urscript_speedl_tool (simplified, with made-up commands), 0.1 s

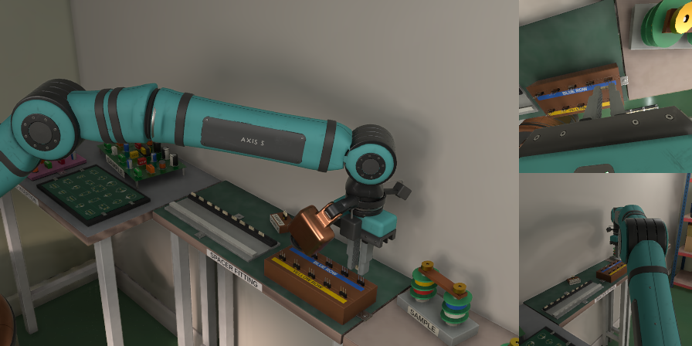R 186 682 951, -1 100 0, 69 1 -73, 14. Base. Camera 764, 0 46 89, 100 -1 0

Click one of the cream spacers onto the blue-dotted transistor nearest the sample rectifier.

speedl(in_tool([0.000, 0.000, 0.000, 0.00, 0.00, 0.00]), a=5)
rq_move(237)
set_base([0.000, 0.000, 0.00])
